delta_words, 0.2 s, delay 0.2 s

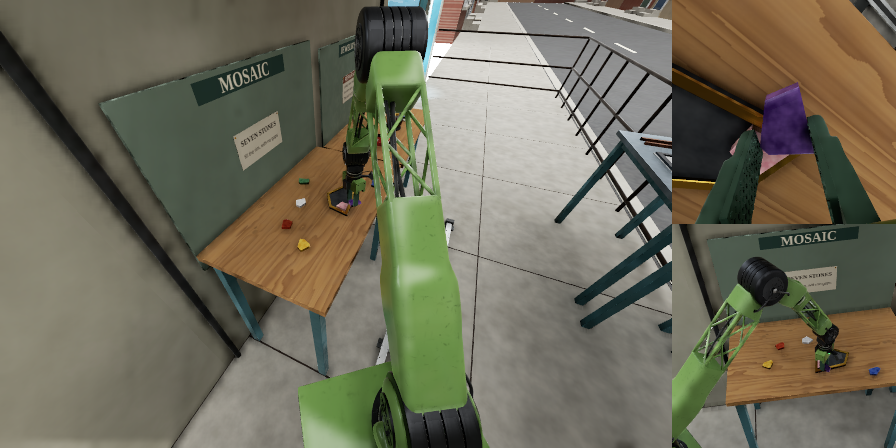R 74 707 869, 0 100 0, 49 0 -87, 37. Base. Head -14 44. Camera 1610, 0 70 72, 100 0 0

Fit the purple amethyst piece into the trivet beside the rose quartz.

R left 24 down 11 away 40 ccw 35 close 5 B500500500 E500500
